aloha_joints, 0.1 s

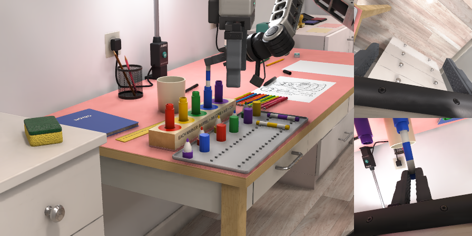R joints 127 37 -130 131 -140 95 -56, 489 -234 924, 83 -44 -34, 47 88 0, 10. L joints -15 130 34 98 130 -97 28, 376 322 1022, 0 0 -100, 0 100 0, 110. Torso joints 242. Base. Camera 306 1178 1212, 18 -94 -30, -98 -19 -1
[-0.262, 2.272, 0.601, 1.712, 2.277, -1.685, 0.492, 1.00, 2.218, 0.645, -2.270, 2.294, -2.444, 1.657, -0.972, 0.10, 0.242, 0.000, 0.000, 0.000]

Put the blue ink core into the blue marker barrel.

[-0.262, 2.271, 0.601, 1.713, 2.277, -1.685, 0.493, 1.00, 2.121, 0.616, -2.319, 2.286, -2.536, 1.677, -0.890, 0.07, 0.242, 0.000, 0.000, 0.000]
